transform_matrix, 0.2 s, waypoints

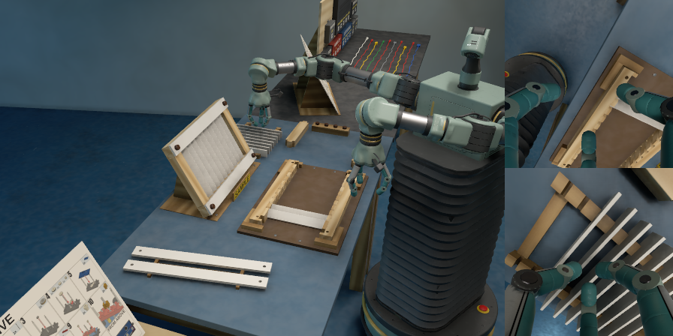R 348 -710 897, -4 -2 -100, 78 63 -5, 18, tips 0 -17 147, 15 8 147, -14 8 146. L 586 42 1031, 0 0 -100, 100 -4 0, 68, tips 0 42 147, 37 -21 146, -36 -21 146. Base. Camera 1714 896 1886, -55 -67 -50, -77 64 0
right matrix: -0.629 0.776 -0.038 0.348 0.777 0.629 -0.025 -0.710 0.005 -0.045 -0.999 0.897; gripper: 0.018; thumb: 0.000 -0.017 0.147; index: 0.015 0.008 0.147; middle: -0.014 0.008 0.146
left matrix: 0.038 0.999 0.003 0.586 0.999 -0.038 -0.002 0.042 -0.002 0.003 -1.000 1.031; gripper: 0.068; thumb: 0.000 0.042 0.147; index: 0.037 -0.021 0.146; middle: -0.036 -0.021 0.146
base: 0.000 0.000 0.000

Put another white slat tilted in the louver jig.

right matrix: -0.488 0.873 -0.004 0.333 0.873 0.488 -0.004 -0.741 -0.002 -0.005 -1.000 0.894; thumb: 0.000 -0.017 0.146; index: 0.014 0.009 0.146
left thumb: 0.000 0.041 0.147
base: 0.000 -0.001 0.001
